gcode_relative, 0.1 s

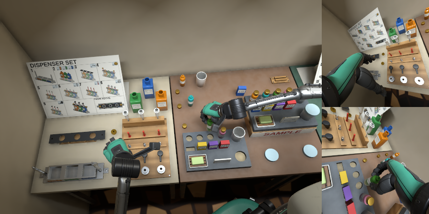R 517 -87 113, -11 -3 -99, 97 21 -12, 20, tips 15 29 124, 24 63 125, 6 66 125, -10 43 56, -22 42 51. L 538 295 241, 1 1 -100, -100 0 -1, 96, tips 15 12 123, 21 -106 124, 4 -106 125, -13 -107 122, -28 -104 102. Base. Camera 216 294 1056, 45 -23 -87, -53 -84 -6

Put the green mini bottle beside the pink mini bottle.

T1 G91 G1 X-4.1 Y2.5 Z-4.1 A-0.5 B0.3 C0.7 S5.9
